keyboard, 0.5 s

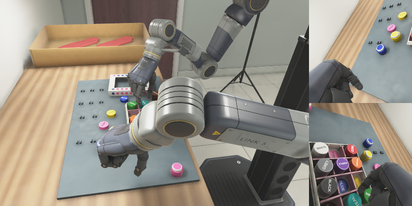R -23 454 672, 0 100 0, -59 0 -81, 23, tips 15 20 124, 16 73 125, 6 43 71, -10 41 61, -22 40 56. L -49 402 340, 0 100 1, 86 0 -51, 24, tips 15 -20 124, 15 -74 125, 7 -44 74, -10 -41 66, -21 -39 60. Base. Camera 513, 1 57 82, 100 -3 0

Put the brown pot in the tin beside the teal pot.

R> d34 r12 w58 e6 middle 0 1 1 ring 0 0 3 little 0 0 1
